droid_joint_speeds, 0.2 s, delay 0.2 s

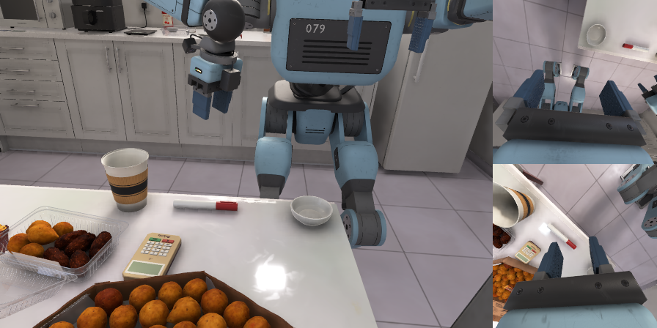R joints 115 50 -122 111 101 -85 1, 525 -319 199, -12 -17 -98, -81 59 0, 46. L joints 102 13 -86 84 -79 98 -107, 590 -16 345, 0 0 -100, 0 -100 0, 94. Torso joints 227. Camera 1190 -218 411, -89 -3 -45, -5 100 3

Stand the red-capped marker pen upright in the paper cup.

[-0.23, -0.35, -0.06, -0.28, -0.21, 0.11, -0.54, 0.51, 0.00, -0.01, 0.00, -0.01, 0.00, 0.00, 0.00, 0.00, -0.002]
